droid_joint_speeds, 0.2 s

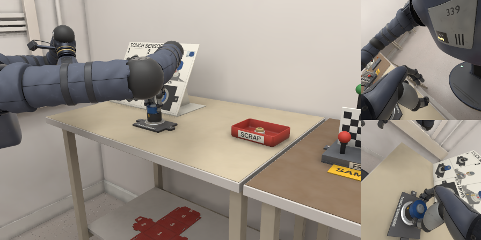R joints 92 34 -87 83 117 -68 -46, 557 -75 917, 0 -1 -100, -1 100 -1, 41, tips 15 18 124, 24 75 125, 6 73 125, -10 42 57, -22 41 51. L joints 80 38 -58 132 107 -77 -9, 295 32 974, 0 -1 -100, 25 97 -1, 39, tips 15 -20 125, 24 -74 126, 6 -74 125, -10 -40 66, -21 -39 60. Torso joints 576. Base. Camera 30 -1017 1209, 53 79 -30, 82 -57 -3

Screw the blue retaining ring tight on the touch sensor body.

[0.37, 0.34, -0.56, 0.85, -0.90, 1.00, 2.22, 0.72, 0.000, 0.000, -0.005, 0.000, 0.000, 0.000, 0.000, 0.000, 0.000, 0.000, 0.000, 0.000, 0.000, 0.000, 0.000, -0.05, 0.02, -0.03, 0.03, -0.06, 0.03, -0.01, 0.60, 0.000, 0.000, 0.000, 0.000, 0.000, 0.000, 0.000, 0.000, 0.000, 0.000, 0.000, 0.000, 0.000, 0.000, 0.000, 0.023, 0.000, 0.000, 0.00]
